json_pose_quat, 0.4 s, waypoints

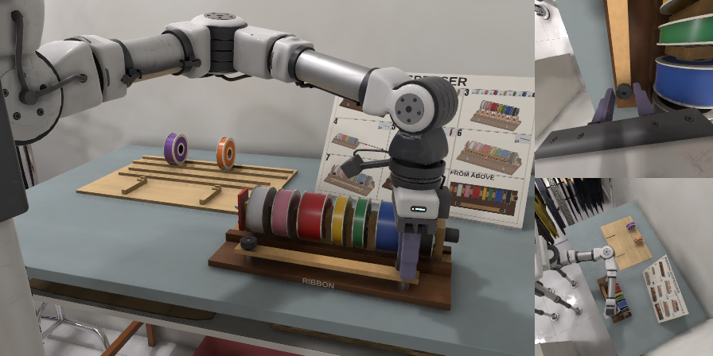R 522 -406 56, 0 1 -100, 96 29 1, 33. Base. Camera -62 -500 383, 83 45 -33, 47 -88 -2
{"arm": {"position": [0.522, -0.406, 0.056], "rotation": [0.001, -0.598, -0.802, -0.004], "gripper": 0.033}, "base": [0.000, 0.000, 0.000]}

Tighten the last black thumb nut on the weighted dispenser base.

{"arm": {"position": [0.522, -0.405, 0.056], "rotation": [-0.001, -0.369, -0.930, 0.000]}}
